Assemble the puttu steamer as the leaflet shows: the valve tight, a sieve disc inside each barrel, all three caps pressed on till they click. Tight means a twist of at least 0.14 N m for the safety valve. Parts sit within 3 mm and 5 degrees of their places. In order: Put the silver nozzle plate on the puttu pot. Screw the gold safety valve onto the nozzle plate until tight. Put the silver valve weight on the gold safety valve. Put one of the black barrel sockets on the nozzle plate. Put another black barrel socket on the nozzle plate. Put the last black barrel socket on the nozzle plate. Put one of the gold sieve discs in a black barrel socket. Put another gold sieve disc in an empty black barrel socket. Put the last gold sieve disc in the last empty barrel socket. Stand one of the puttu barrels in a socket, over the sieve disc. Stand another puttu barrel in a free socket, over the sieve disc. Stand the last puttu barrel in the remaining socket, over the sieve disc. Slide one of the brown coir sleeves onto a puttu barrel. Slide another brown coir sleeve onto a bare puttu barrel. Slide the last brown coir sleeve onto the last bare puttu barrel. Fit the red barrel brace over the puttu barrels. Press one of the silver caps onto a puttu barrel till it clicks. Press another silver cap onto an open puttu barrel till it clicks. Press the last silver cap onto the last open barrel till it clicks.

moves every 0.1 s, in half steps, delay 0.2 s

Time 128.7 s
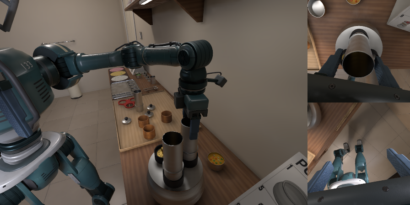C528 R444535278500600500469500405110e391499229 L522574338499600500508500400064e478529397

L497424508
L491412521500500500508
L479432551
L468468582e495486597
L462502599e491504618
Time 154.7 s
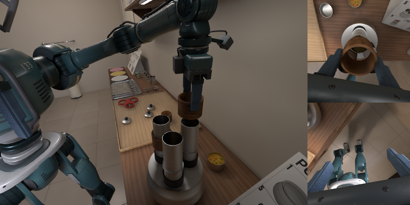C528 R444535278500600500469500405110e391499229 L522551338500600500508500400065e475513393

hold
hold
L501514502
L501528502
L498532501
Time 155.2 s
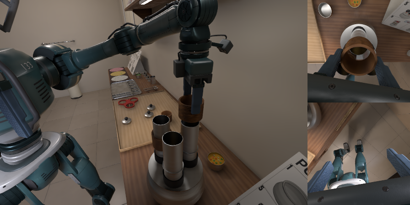C528 R444535278500600500469500405110e391499229 L522553338500600500509500400065e475515393

L500530500
L500540500
L500554500e506520509
L500568500e506526510
L499578498e504532511
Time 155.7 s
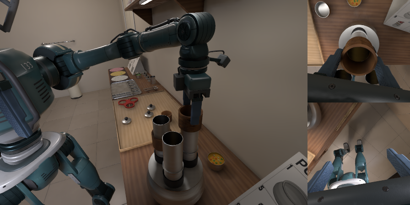C528 R444535278500600500469500405110e391499229 L522563338500600500509500400065e476519395

L499574498e505534507
L500560500
L500542500
L500526500
L500512500
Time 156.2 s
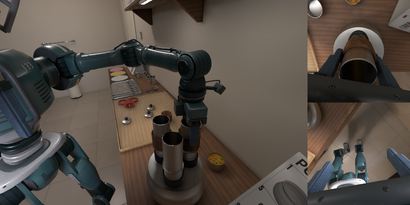C528 R444535278500600500469500405110e391499229 L522581338500600500509500400065e477527397

L500504500
hold
hold
L500502500500500500511
hold
hold
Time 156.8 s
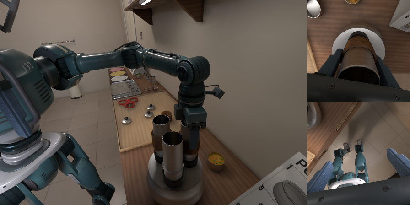C528 R444534278500600500469500405110e391499229 L522583338500600500509500400065e478529397

hold
hold
hold
L500480500
L500456500
L500426500
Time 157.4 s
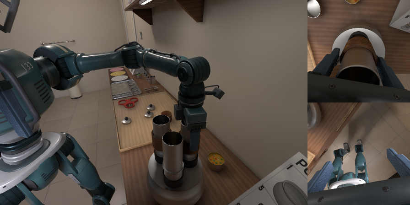C528 R444535278500600500469500405110e391499229 L522583338500600500509500400076e478529397

L501406502500502500500
L499396513500508500500
L497408531501516502507e491452516
L495454562501530502500e495472558
L491500590500544500500
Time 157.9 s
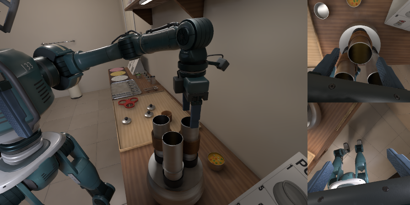C528 R444535278500600500469500405110e391499229 L522561340500600500505500400076e477520397

L489532603500550500500
L490544601501550502500
L489548597501548502500
L488548595501548502500
L490548599501550502500
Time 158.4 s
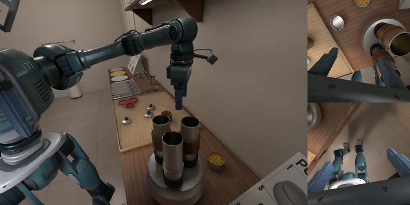C528 R444535278500600500469500405110e391499229 L519564363500600500464500407083e475520419

L490548599500550500500e466520582
L491546596500548500500
L490546594501548502500
L489548597501550502500
L489546597500550500500
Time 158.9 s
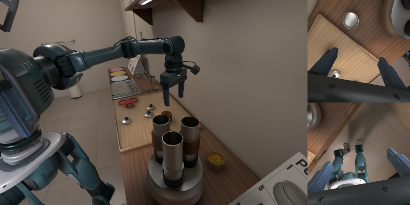C528 R444534278500600500469500405110e391499229 L516577390500600500427500432083e466527442

L490546599500548500500
L489546597501548502500
L489548597501550502500
L490550594500548500500
L492560587500544500500
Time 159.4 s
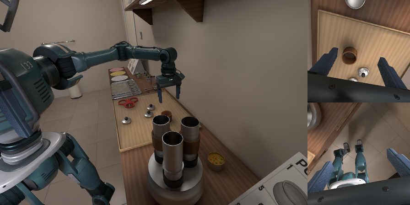C528 R444535278500600500469500405110e391499229 L512590416500600500404500471083e454533458

L492572576500540500500
L493586559500530500500
L496592538500520500500
L497580520500510500500e507510495
L498556507500504500500
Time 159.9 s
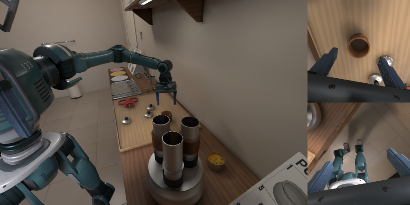C528 R444535278500600500469500405110e391499229 L510609436500600500400500506083e444537466

L500526500
L499510498
hold
hold
L500518500
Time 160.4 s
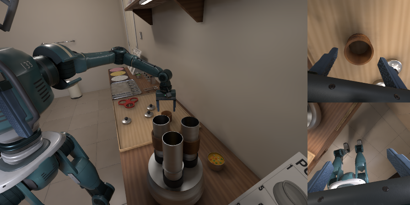C528 R444535278500600500469500405110e391499229 L510619437500600500400500509083e445539465

L501538502
L501546502
L498540501
L497524499
hold
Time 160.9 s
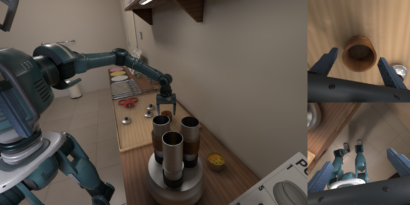C528 R444535278500600500469500405110e391499229 L510625438500600500400500509083e447541464

hold
L500500500500500500460
L500500500500500500460
L500500500500500500460
L500500500500500500460
L500500500500500500490
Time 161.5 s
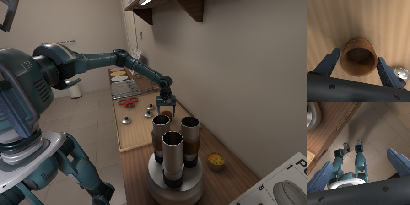C528 R444535278500600500469500405110e391499229 L510628437500600500400500509070e447542463

L500500500500500500490
L500496500500500500490
L500480500
L502456499
L501426491
L499404481
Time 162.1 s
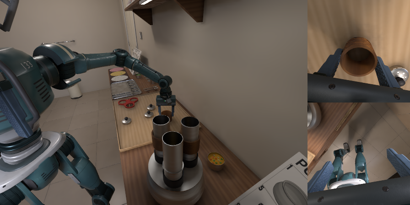C528 R444535278500600500469500405110e391499229 L510627437500600500400500509066e447541464

L499400464
L500406446500500500500
L499414434e521480487
Re498500501 L499416427e525476481
L498418423
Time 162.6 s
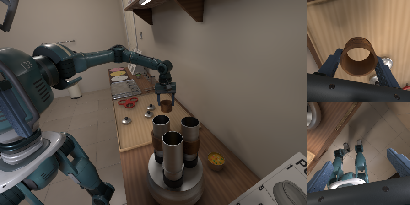C528 R444535278500600500469500405110e391499229 L509604430500600500400500509066e445537465

L498420423
L497424422
L497426417
L496430415
L498432413
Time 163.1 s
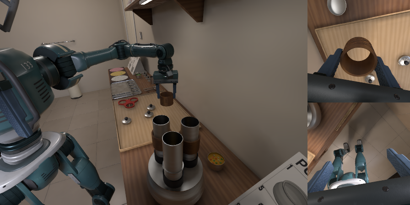C528 R444534278500600500469500405110e391499229 L509584412500600500400500509066e453531459

L497438411500500500500e543468440
L497442406e541464434
L497448406e537468431
L498450402e536470423
L496456398e535474415
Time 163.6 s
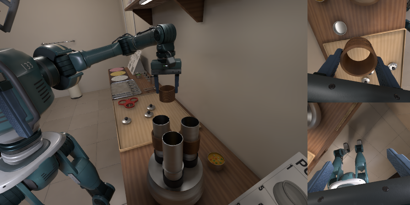C528 R444535278500600500469500405110e391499229 L509564386500600500400500509066e465524444

L497464396e528474414
L497472394
L497478394
L496484392499500498500
L496492392
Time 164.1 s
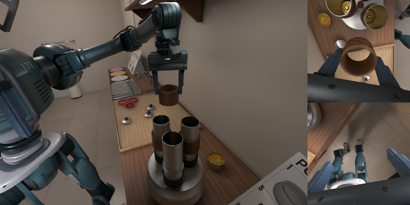C528 R444535278500600500469500405110e391499229 L508553358499600500400499509066e473516421

L495500390e499488395
L497508396e492494400
L497508417e490498420
L499508442
L500506472
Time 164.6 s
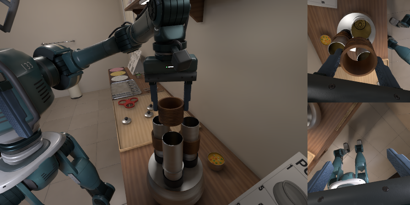C528 R444535278500600500469500405110e391499229 L508551329500600500400500509066e475514394

hold
hold
hold
L500514500
L500528500503500501500
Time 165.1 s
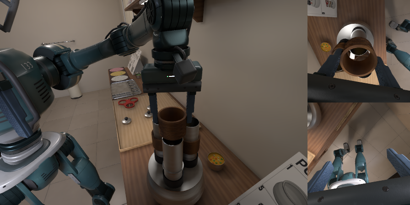C528 R444535278500600500469500405110e391499229 L507553321500600500400500509066e474514386

L501534502
L500534500
L500540500
L500550500
L500566500498500501500
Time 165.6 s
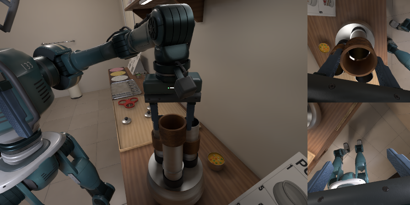C528 R444535278500600500469500405110e391499229 L508559321500600501400500509066e475517386

L500578500e508536510
L500576500e506534509
L499566498e503528503
L499546498
L500528500
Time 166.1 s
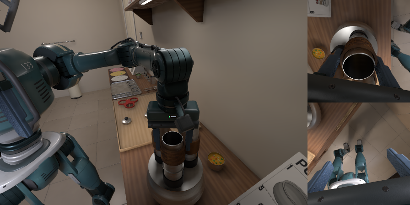C528 R444534278500600500469500405110e391499229 L508577322499600500400499509066e476526389

L500512500
hold
hold
L500502500500500500511
hold
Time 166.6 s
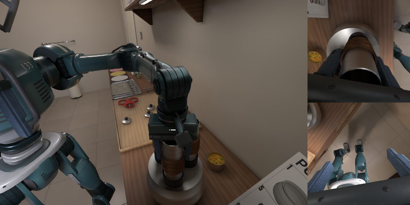C528 R444534278500600500469500405110e391499229 L508584321499600500400499509066e477529389

hold
hold
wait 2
L500478500
L502454499
L502422499
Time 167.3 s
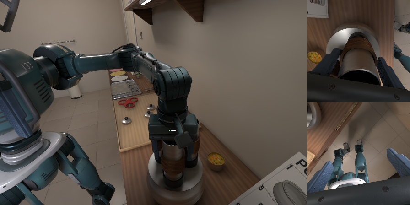C528 R444535278500600500469500405110e391499229 L508584321499600500400499509077e477529389

L498404505500500500521
L487416531500498500500e498456533
L478442565502496499500e503466568
L469470590500494500500e504482597
L463488603501492502500
